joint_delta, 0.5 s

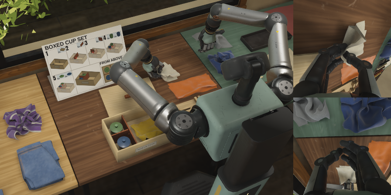R joints 111 33 -118 82 -70 14 -42, 648 -251 106, 14 0 -99, -99 -1 -14, 0, tips 0 -7 145, 23 3 146, 0 7 148, -23 2 146. L joints 97 24 -114 77 -45 25 -117, 633 35 34, 2 -47 -88, 1 -88 47, 0, tips 0 10 144, 23 4 144, 0 -8 147, -23 0 145. Torso joints 613. Base. Camera -566 753 1554, 55 -30 -78, -42 -91 5

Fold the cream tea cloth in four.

Rt500503499i500500500m500496499r500500500 L498509499502505502493499t500492497i500501499m500507497r500501499 B500500500
